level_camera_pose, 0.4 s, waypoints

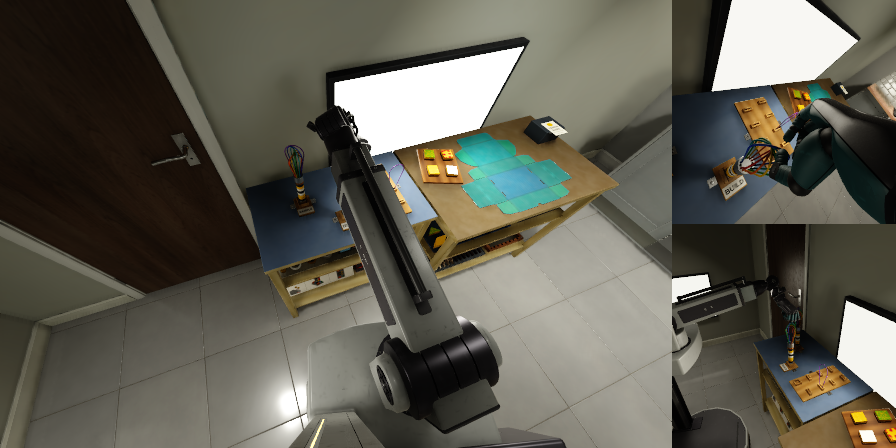R 47 581 619, -3 100 -2, 64 4 77, 0, tips 18 34 104, 19 62 105, 7 36 86, -9 32 78, -18 32 69. Base. Camera 892, 0 84 55, 100 0 0
R512645405497600498564504577000t500500500i500500500m500500500r500500500l500500500 B500500500

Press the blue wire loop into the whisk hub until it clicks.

R513645408496600498564504577001r500500499l500501502
